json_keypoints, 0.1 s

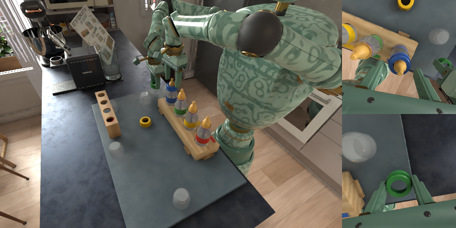R 405 -283 58, 0 1 -100, 0 -100 -1, 48. L 393 -125 171, 0 1 -100, 15 -99 -1, 60. Base. Camera 696 418 572, -35 -63 -69, -89 46 3
{"right": {"points": [405.0, -283.9, 178.3, 405.1, -248.8, 58.6, 405.4, -316.6, 57.9]}, "left": {"points": [393.6, -125.9, 290.6, 399.1, -165.0, 170.4, 387.4, -85.5, 170.9]}, "base": [0.0, 0.0, 0.000]}

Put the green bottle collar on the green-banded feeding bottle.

{"right": {"points": [405.9, -279.9, 232.8, 405.6, -251.0, 113.0, 405.8, -306.9, 112.5]}, "left": {"points": [395.1, -103.2, 329.2, 400.3, -142.3, 208.9, 389.3, -62.7, 209.4]}, "base": [0.0, 0.1, 0.000]}
